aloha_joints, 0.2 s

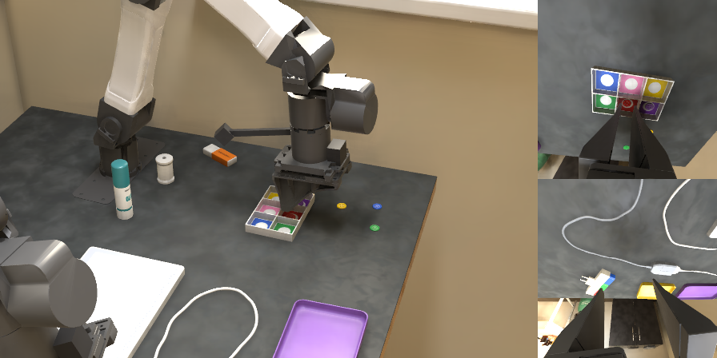R joints -1 -9 112 55 85 -20, 341 -307 125, 36 8 -93, -32 95 -5, 75. L joints 4 16 106 53 90 4, 368 275 32, 8 -1 -100, 1 100 -1, 19. Camera 763 -764 820, -31 77 -56, 93 38 0
[0.070, 0.279, 1.854, 0.924, 1.570, 0.065, 0.25, -0.024, -0.159, 1.960, 0.967, 1.483, -0.345, 1.00]

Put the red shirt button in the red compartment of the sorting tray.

[0.075, 0.148, 1.929, 0.888, 1.576, 0.065, 0.59, -0.024, -0.159, 1.960, 0.967, 1.483, -0.345, 1.00]
